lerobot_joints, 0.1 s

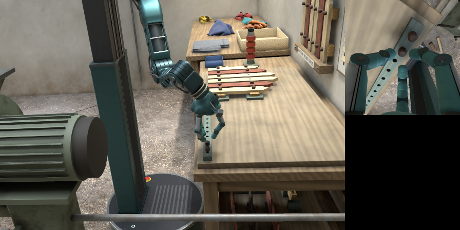R joints 68 22 89 37 -94 120, 309 -385 851, 0 1 -100, -100 -1 0, 28, tips 0 -23 153, 19 11 152, -19 11 152. Torso joints 686. Base. Camera 347 -1400 1401, -13 90 -42, 99 11 -9
{"j1.pos": 67.7, "j2.pos": 22.3, "j3.pos": 89.3, "j4.pos": 36.7, "j5.pos": -93.9, "j6.pos": 120.4, "grip.pos": 19, "thumb_x.pos": 0.0, "thumb_y.pos": -22.8, "thumb_z.pos": 152.6, "index_x.pos": 19.0, "index_y.pos": 10.9, "index_z.pos": 152.4, "middle_x.pos": -19.2, "middle_y.pos": 11.1, "middle_z.pos": 152.1, "t1.pos": 686.2, "forward.pos": 0.0, "left.pos": 0.0, "turn_left.pos": 0.0}

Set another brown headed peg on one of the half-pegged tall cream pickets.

{"j1.pos": 67.6, "j2.pos": 21.4, "j3.pos": 88.9, "j4.pos": 36.7, "j5.pos": -92.2, "j6.pos": 119.2, "grip.pos": 19, "thumb_x.pos": 0.0, "thumb_y.pos": -23.4, "thumb_z.pos": 152.7, "index_x.pos": 18.8, "index_y.pos": 10.7, "index_z.pos": 152.3, "middle_x.pos": -19.3, "middle_y.pos": 11.3, "middle_z.pos": 152.1, "t1.pos": 686.2, "forward.pos": -0.1, "left.pos": 0.0, "turn_left.pos": 0.0}
